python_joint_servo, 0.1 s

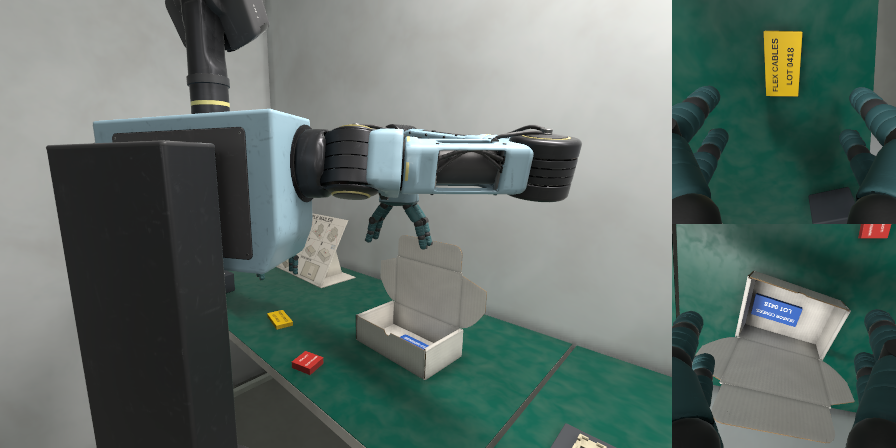R joints 74 80 -63 136 96 -100 -20, 336 -269 1156, 0 0 -100, 24 97 0, 112, tips 19 -66 131, 19 66 131, -19 66 131, -19 -66 131. L joints 90 33 -111 91 90 -70 16, 485 132 990, -1 0 -100, -73 69 1, 92, tips 19 55 131, 19 -54 131, -19 -54 131, -19 54 131. Torso joints 843. Base. Camera -434 -380 1337, 93 32 -19, 32 -95 -2
right.servo_j([1.289, 1.394, -1.098, 2.380, 1.679, -1.743, -0.347])
right.gripper.move(0.112)
right.move_thumb(0.019, -0.066, 0.131)
right.move_index(0.019, 0.066, 0.131)
right.move_middle(-0.019, 0.066, 0.131)
right.move_ring(-0.019, -0.066, 0.131)
left.servo_j([1.567, 0.568, -1.934, 1.596, 1.568, -1.213, 0.272])
left.gripper.move(0.092)
left.move_thumb(0.019, 0.055, 0.131)
left.move_index(0.019, -0.054, 0.131)
left.move_middle(-0.019, -0.054, 0.131)
left.move_ring(-0.019, 0.054, 0.131)
torso.move(0.843)
base.move(0.000, 0.000, 0.000)

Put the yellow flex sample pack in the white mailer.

right.move_thumb(0.019, -0.065, 0.131)
left.servo_j([1.461, 0.528, -1.962, 1.515, 1.495, -1.120, 0.266])
left.gripper.move(0.093)
left.move_ring(-0.019, 0.055, 0.131)
